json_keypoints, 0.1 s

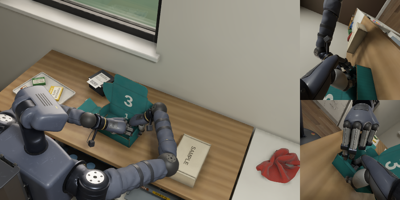R 563 -95 816, 2 -4 -100, -28 96 -4, 6, tips 15 36 124, 23 58 125, 6 55 124, -10 43 56, -22 42 51. L 504 -66 862, 58 -8 -81, -29 91 -29, 29, tips 15 -27 125, 23 -74 126, 6 -67 125, -10 -40 66, -22 -39 59. Base. Camera -409 -649 2160, 64 33 -70, 52 -85 8
{"right": {"points": [560.3, -90.6, 935.5, 566.4, -107.4, 816.1, 559.1, -82.8, 815.1], "thumb": [14.5, 35.9, 123.9], "index": [23.2, 58.2, 124.7], "middle": [5.9, 54.9, 124.0], "ring": [-9.8, 43.1, 55.8], "little": [-22.0, 42.0, 50.8]}, "left": {"points": [434.2, -57.2, 959.8, 496.8, -44.0, 855.4, 510.8, -88.4, 869.5], "thumb": [14.7, -26.6, 124.6], "index": [23.2, -73.6, 126.2], "middle": [5.9, -66.9, 125.1], "ring": [-9.9, -40.1, 65.8], "little": [-21.7, -39.1, 59.5]}, "base": [0.0, 0.0, 0.000]}

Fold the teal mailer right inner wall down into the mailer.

{"right": {"points": [562.5, -91.1, 926.5, 566.7, -105.5, 807.0, 561.0, -86.4, 806.2], "thumb": [13.3, 46.5, 120.6], "index": [21.8, 50.2, 121.8], "middle": [5.8, 53.5, 123.0], "ring": [-9.9, 42.4, 56.7], "little": [-21.4, 41.2, 51.1]}, "left": {"points": [440.2, -54.1, 935.8, 501.7, -42.4, 832.0, 512.0, -73.8, 840.1], "thumb": [14.5, -26.5, 123.9], "index": [24.1, -57.5, 123.2], "middle": [5.9, -67.0, 125.2], "ring": [-9.9, -40.2, 65.8], "little": [-21.5, -39.1, 59.6]}}
